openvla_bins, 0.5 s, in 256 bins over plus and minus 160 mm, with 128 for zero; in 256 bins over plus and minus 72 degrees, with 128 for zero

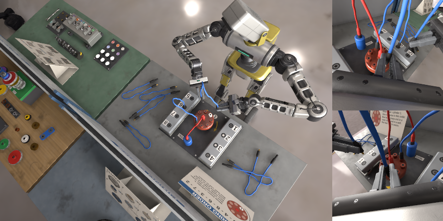R 218 -80 1418, 21 97 13, -98 20 9, 11. L 312 -14 1365, -80 20 56, 1 -94 34, 10. Base. Camera 1539, -16 -35 -92

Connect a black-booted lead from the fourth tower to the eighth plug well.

126 129 129 128 128 129 0 131 140 149 127 128 125 0 128 128 128
